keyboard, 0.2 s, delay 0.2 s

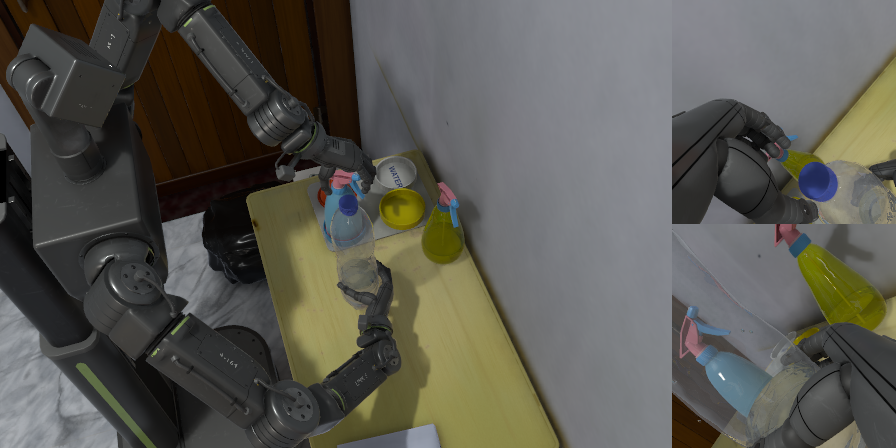R -57 1274 788, -61 6 79, 79 4 61, 74, tips 12 -7 104, 17 81 106, 3 80 106, -11 80 103, -23 89 85. L -63 990 788, 1 100 -1, -100 1 -5, 50, tips 13 -8 105, 17 -70 105, 3 -70 105, -10 -71 102, -23 -72 92. Base. Camera 2083, -7 81 58, 100 8 0

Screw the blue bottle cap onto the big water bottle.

R> x15
